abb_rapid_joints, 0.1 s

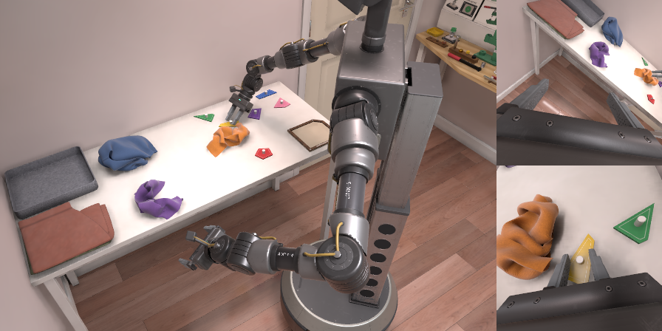R joints 49 32 -59 22 -53 28 -170, 619 -377 24, 39 59 -71, 83 -55 0, 36. L joints -29 75 10 107 -28 6 -101, 466 488 228, 67 -42 -61, -36 -90 23, 110. Torso joints 885. Base. Camera 98 1169 1255, 20 -70 -68, -97 -25 -3
T_ROB_R: MoveAbsJ [49.5,31.9,-59.4,21.6,-52.6,27.8,-169.9], vmax, fine, tool0;
T_ROB_R: g_MoveTo 35.6;
T_ROB_L: MoveAbsJ [-28.9,75.1,9.8,106.9,-27.7,5.8,-101.3], vmax, fine, tool0;
T_ROB_L: g_MoveTo 110.0;
Set_torso [885.2];
Set_base [0.0,0.0,0.0];

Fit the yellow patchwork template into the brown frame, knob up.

T_ROB_R: MoveAbsJ [49.5,32.0,-59.4,21.8,-52.5,27.6,-169.7], vmax, fine, tool0;
T_ROB_L: MoveAbsJ [-28.7,75.1,9.6,106.7,-27.7,5.9,-101.4], vmax, fine, tool0;
Set_base [-0.1,0.0,0.0];
